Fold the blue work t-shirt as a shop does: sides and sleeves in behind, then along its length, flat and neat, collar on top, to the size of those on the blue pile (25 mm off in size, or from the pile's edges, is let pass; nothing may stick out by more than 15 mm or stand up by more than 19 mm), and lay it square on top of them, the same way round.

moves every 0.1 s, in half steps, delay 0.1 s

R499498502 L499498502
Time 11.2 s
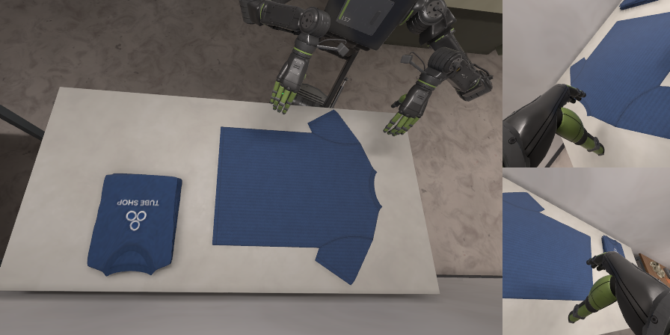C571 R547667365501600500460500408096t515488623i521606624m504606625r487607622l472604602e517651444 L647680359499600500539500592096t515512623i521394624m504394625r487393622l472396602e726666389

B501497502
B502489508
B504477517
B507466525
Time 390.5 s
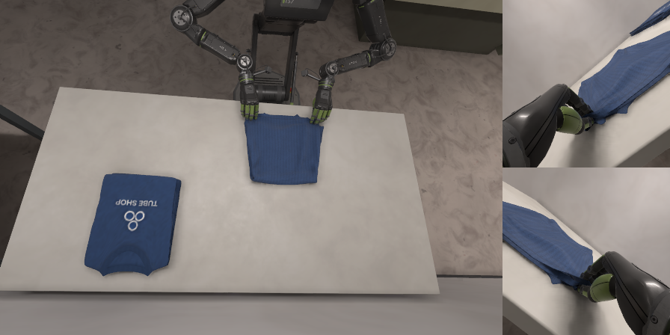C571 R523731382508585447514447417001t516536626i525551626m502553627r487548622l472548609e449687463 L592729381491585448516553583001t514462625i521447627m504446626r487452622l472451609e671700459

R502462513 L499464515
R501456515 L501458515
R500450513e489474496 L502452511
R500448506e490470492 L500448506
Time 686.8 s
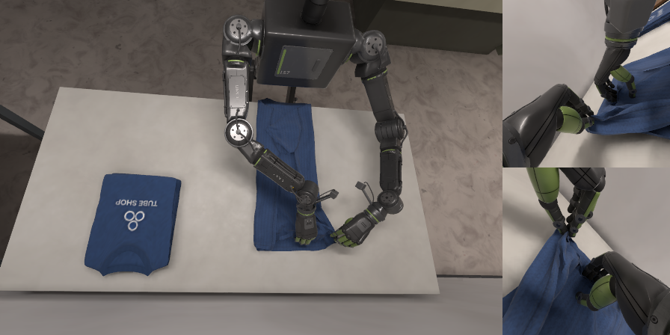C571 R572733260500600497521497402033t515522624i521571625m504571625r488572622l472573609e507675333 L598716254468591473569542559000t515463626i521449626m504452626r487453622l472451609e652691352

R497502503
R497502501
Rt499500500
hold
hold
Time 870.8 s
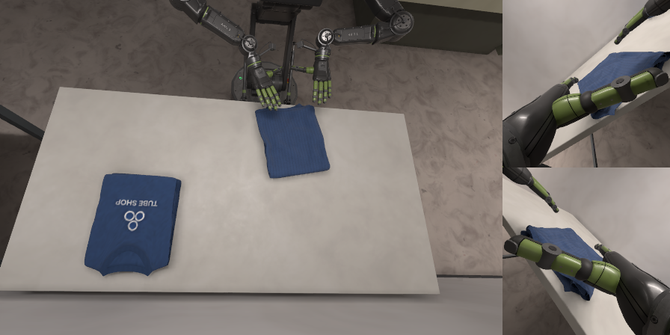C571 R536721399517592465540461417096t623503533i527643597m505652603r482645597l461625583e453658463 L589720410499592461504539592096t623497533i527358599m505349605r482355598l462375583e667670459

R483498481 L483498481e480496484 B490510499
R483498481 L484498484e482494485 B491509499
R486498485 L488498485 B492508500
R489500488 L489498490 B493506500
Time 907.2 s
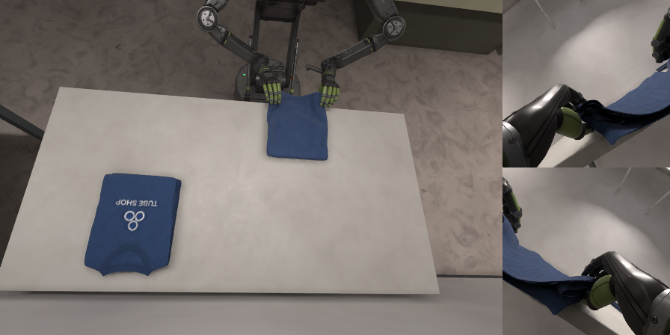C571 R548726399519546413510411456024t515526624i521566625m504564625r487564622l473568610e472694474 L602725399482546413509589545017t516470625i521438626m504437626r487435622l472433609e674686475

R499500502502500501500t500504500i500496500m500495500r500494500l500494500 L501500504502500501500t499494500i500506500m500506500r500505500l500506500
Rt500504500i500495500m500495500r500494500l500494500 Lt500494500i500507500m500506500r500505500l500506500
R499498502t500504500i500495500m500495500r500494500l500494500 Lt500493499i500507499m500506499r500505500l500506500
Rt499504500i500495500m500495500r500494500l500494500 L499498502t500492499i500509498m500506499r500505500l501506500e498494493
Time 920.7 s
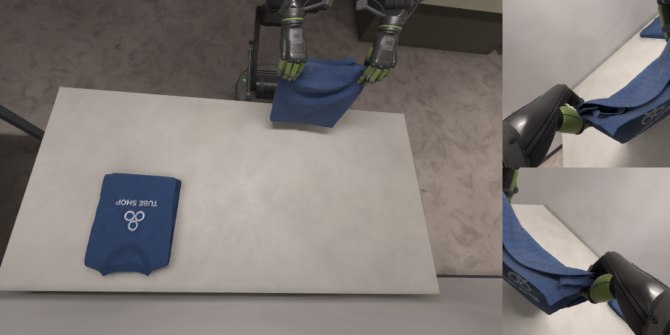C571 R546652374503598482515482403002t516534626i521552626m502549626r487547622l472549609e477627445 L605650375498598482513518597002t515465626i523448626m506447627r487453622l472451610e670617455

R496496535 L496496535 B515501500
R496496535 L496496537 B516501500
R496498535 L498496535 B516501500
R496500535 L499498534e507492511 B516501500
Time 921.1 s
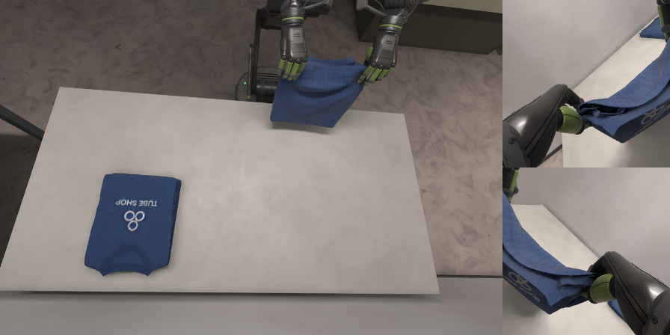C571 R546652374503598482515482403002t516534626i521552626m502549626r487547622l472549609e474627440 L605650375498598482513518597002t515465626i523448626m506447627r487453622l472451610e673617451

R498498535 L496498535e508490513 B517501500
R497496537 L496496537 B517501500
R496498537 L497498537 B517501500
R496498537e490492511 L497496537 B517501500
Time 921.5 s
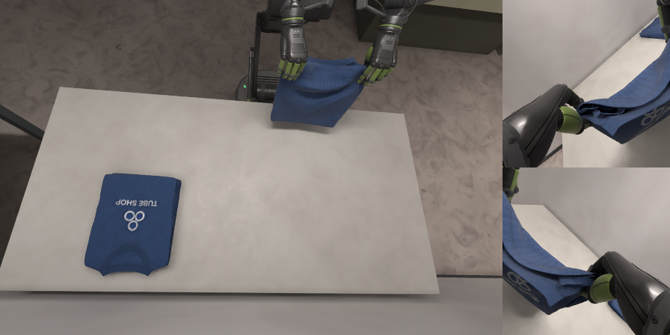C571 R546652374503598482515482403002t516534626i521552626m502549626r487547622l472549609e472627435 L605650375498598482513518598002t515465626i523448626m506447627r487453622l472451610e676616447

R497498537e490490511 L497496537 B517501500
R498498535 L498498535 B516501500
R498498535 L498498535 B516501500
R498498535 L498496535 B516501500
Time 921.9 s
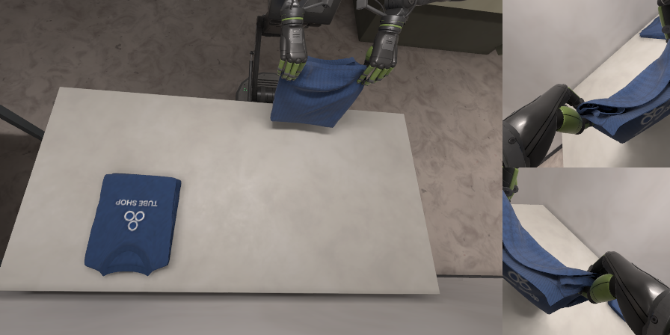C571 R546652375503598482515482403002t516534626i521552626m502549626r487547622l472549609e470626430 L605651375498598482513518598002t515465626i523448626m506447627r487453622l472451610e679615442

R496496535 L496496535 B516501500
R497498533 L497498533 B516501500
R497498533 L497498533 B515501500
R498498531 L498498531 B514501500
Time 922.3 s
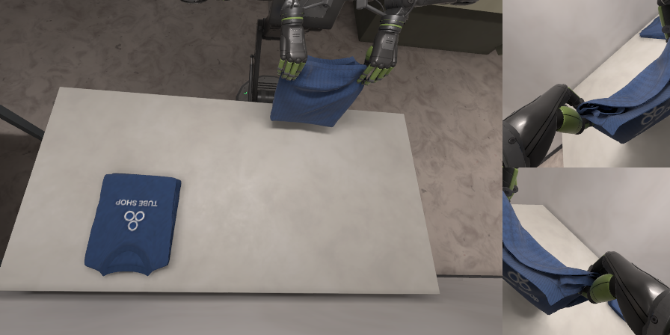C571 R546652375503598482515482403002t516534626i521552626m502549626r487547622l472549609e468625425 L605650375498598482513518598002t515465626i523448626m506447627r487453622l472451610e681615437

R498496531 L499496532 B514501500
R498496531 L498496531 B513501501
R497498527 L497498527e500490511 B512501501
R498500525 L498498525 B512500500
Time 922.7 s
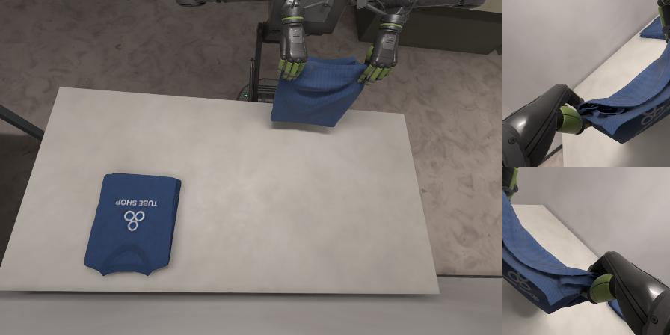C571 R546652375503598482515482403002t516534626i521552626m502549626r487547622l472549609e467625421 L605650375498598482513518598002t515465626i523448626m506447627r487453622l472451610e682613434

R498498525502500501500 L498496525 B511500499
R496498522 L498498523 B510501500
R497498520e497490508 L499498521 B509501500
R502496520 L500496519 B508500500
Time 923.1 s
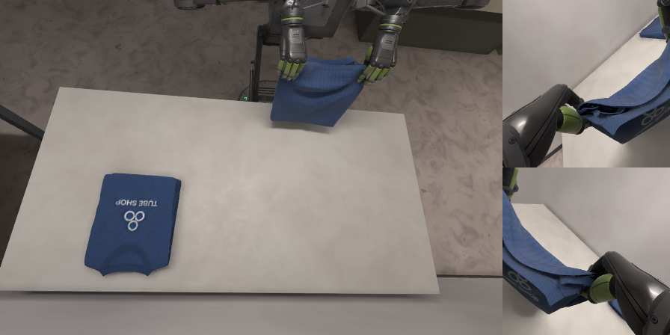C571 R546652375503599483515483403002t516534626i521552626m502549626r487547622l472549609e467624417 L605651375498598482513518598002t515465626i523448626m506447627r487453622l472451610e683613431

R500496517 L498496516 B507500500
R497498514 L499498515 B506501500
R496498511 L500498513 B505501500
R499498510 L501498509 B504500500
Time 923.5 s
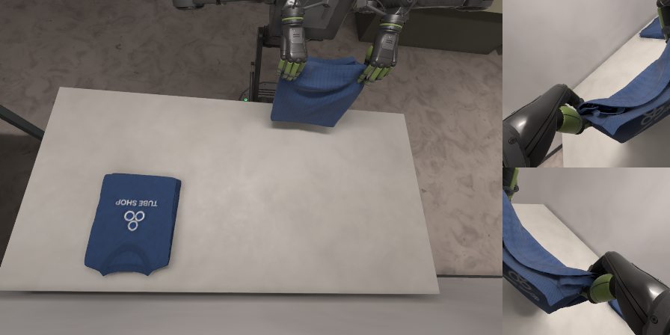C571 R546652375503599483515483403002t516534626i521552626m502549626r487547622l472549609e466623416 L605650375498598482513518598002t515465626i523448626m506447627r487453622l472451610e684613429

L500498506
R500498506 L498498506 B501500500
hold
hold
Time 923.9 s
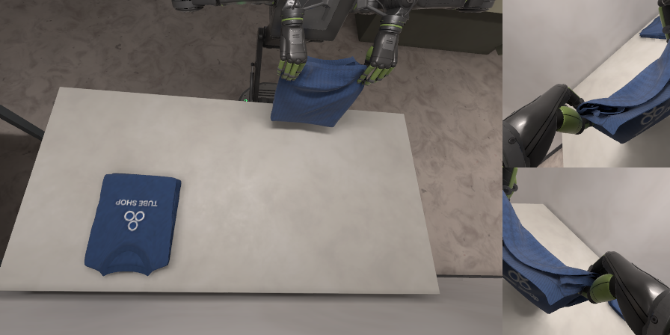C571 R546652375503599483515483403002t516534626i521552626m502549626r487547622l472549609e466623415 L605650375498598482513518598002t515465626i523448626m506447627r487453622l472451610e684612428

hold
hold
hold
B501498500
B503493500
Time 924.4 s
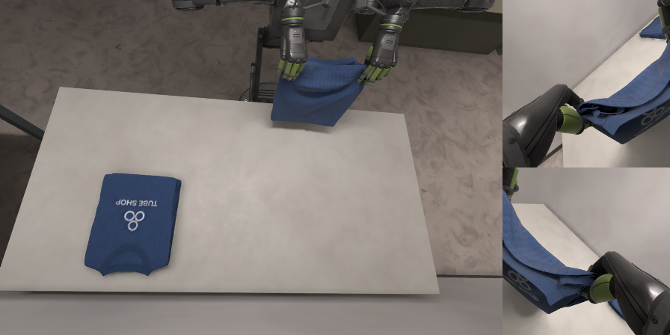C571 R546652375502599483515483403002t516534626i521552626m502549626r487547622l472549609e466623415 L605650375498598483513518598002t515465626i523448626m506447627r487453622l472451610e684612428

B506487500
B508480500
B511473499
B514467499
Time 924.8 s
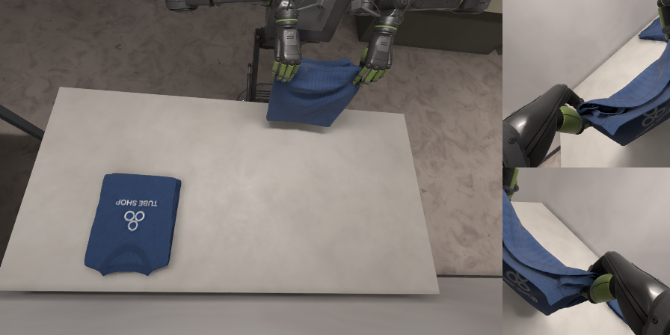C571 R538652371502599483515483403002t516534626i521552626m502549626r487547622l472549609e457623412 L597650372497598482513518598002t515465626i523448626m506447627r487453622l472451610e675612424

B517462499
B519457499
B520452499
B522448499
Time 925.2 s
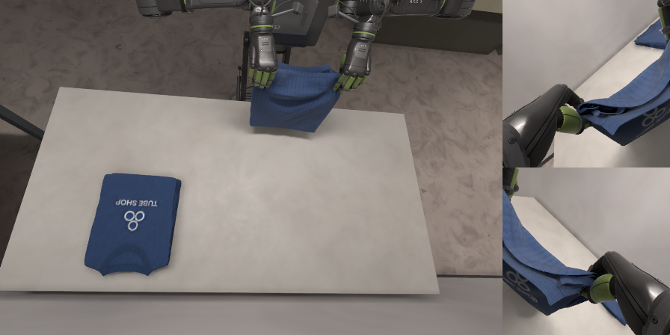C571 R519652363502599483515483403002t516534626i521552626m502549626r487547622l472549609e439623404 L578651363497598483513518598002t515465626i523448626m506447627r487453622l472451610e657612416

B524444499
B526440499
B526438499
B527437499
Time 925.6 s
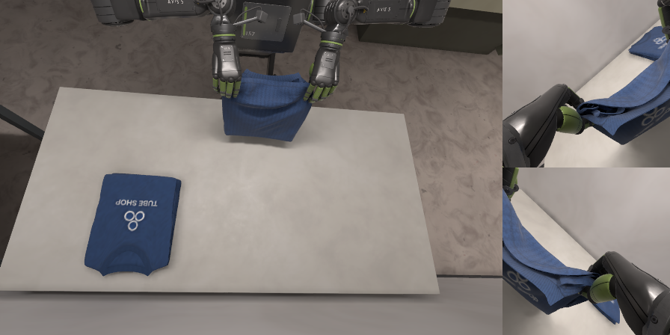C571 R492652352502599483515483403002t516534626i521552626m502549626r487547622l472549609e413623393 L551650352498598483514518597002t515465626i523448626m506447627r487453622l472451610e630612405

B528435498
B528434498
B528435499
B527436499
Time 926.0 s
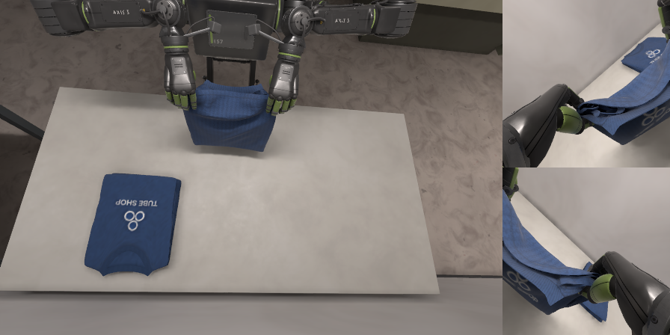C571 R463652340502599483514483402002t516534626i521552626m502549626r487547622l472549609e384623381 L522650340498598483514518597002t515465626i523448626m506447627r487453622l472451610e601612392

B527438499
B526440499
B525442499
B523446499
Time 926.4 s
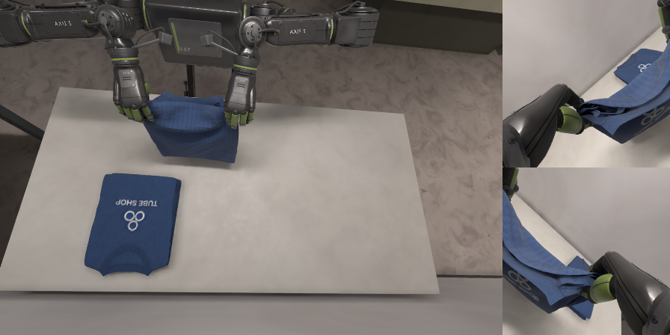C571 R432652327502599483514483402002t516534626i521552626m502549626r487547622l472549609e356623370 L491650327498598483514518597002t515465626i523448626m506447627r487453622l472451610e574612380

B521450499
B519455499
B517460499
B515465499
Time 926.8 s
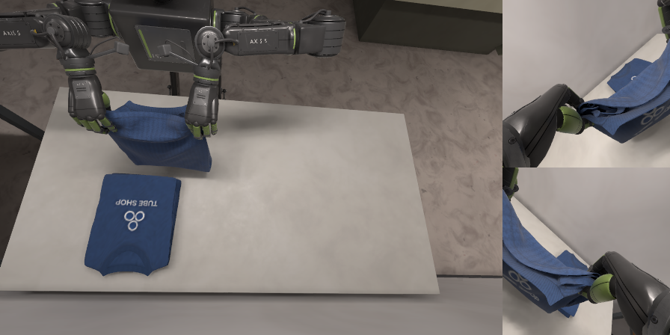C571 R412652320502599483513483402002t516534626i521552626m502549626r487547622l472549609e336623362 L471650319498598483515518597002t515465626i523448626m506447627r487453622l472451610e554612371

B512471499
B510477500
B507483500
B504490500
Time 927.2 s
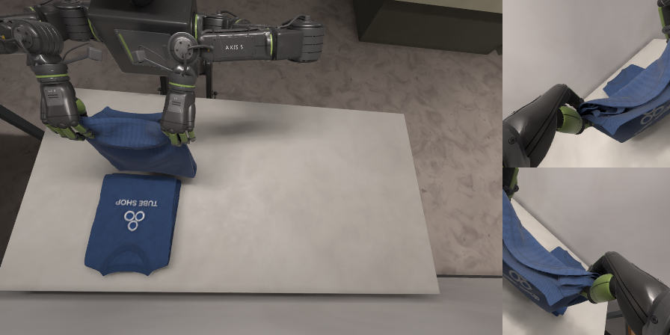C571 R403652316502599483513483402002t516534626i521552626m502549626r487547622l472549609e325623358 L462650315498598483515518597002t515465626i523448626m506447627r487453622l472451610e543612367

hold
hold
hold
hold
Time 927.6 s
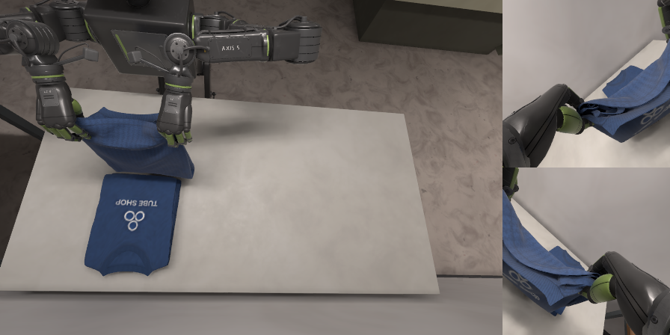C571 R404652316502599483514483402002t516534626i521552626m502549626r487547622l472549609e324623357 L463650315497598482515518597002t515465626i523448626m506447627r487453622l472451610e542612367

hold
hold
hold
hold
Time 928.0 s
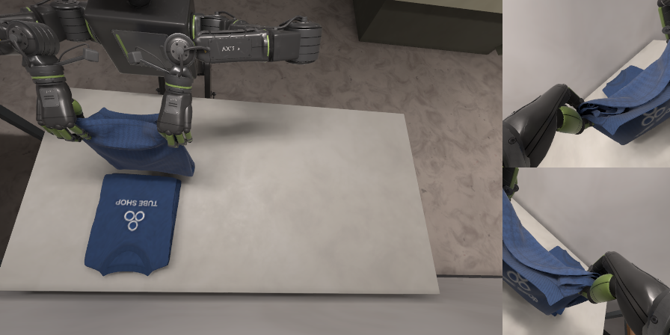C571 R403652316502599483513483402002t516534626i521552626m502549626r487547622l472549609e324623357 L462650315497598483515518597002t515465626i523448626m506447627r487453622l472451610e542612366

hold
hold
hold
L499498502
